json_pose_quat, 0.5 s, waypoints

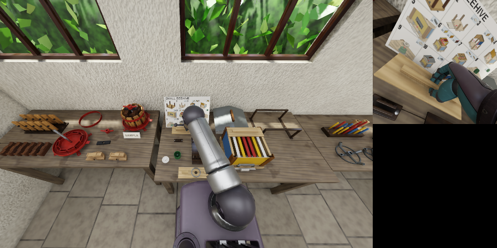R 684 151 835, 1 0 -100, 100 -1 1, 13, tips 15 32 124, 23 60 125, 6 61 125, -10 40 60, -21 40 54. Base. Head 0 52. Camera 19 156 1760, 61 0 -79, 0 -100 0
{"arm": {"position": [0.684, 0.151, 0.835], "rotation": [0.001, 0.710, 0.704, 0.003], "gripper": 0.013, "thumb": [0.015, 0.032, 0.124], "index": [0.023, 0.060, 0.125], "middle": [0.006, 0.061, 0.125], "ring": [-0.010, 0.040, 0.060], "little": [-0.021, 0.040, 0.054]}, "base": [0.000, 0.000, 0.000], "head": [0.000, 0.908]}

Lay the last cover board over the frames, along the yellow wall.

{"arm": {"position": [0.638, 0.062, 0.941], "rotation": [-0.001, 0.709, 0.705, 0.002], "gripper": 0.000, "thumb": [0.016, 0.048, 0.119], "index": [0.022, 0.051, 0.122], "middle": [0.006, 0.054, 0.123], "ring": [-0.010, 0.042, 0.056], "little": [-0.021, 0.041, 0.051]}}
